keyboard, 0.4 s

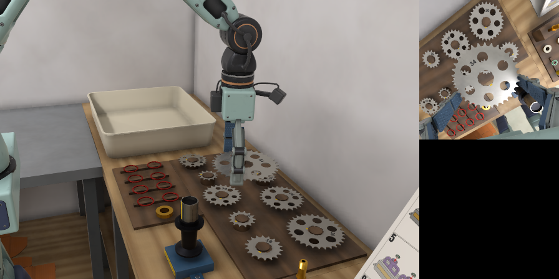R 63 404 772, 1 100 1, 6 1 -100, 134. Base. Camera 574, 1 41 91, 100 -3 0

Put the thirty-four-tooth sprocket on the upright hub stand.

> a4 r7 s59 e4 x10
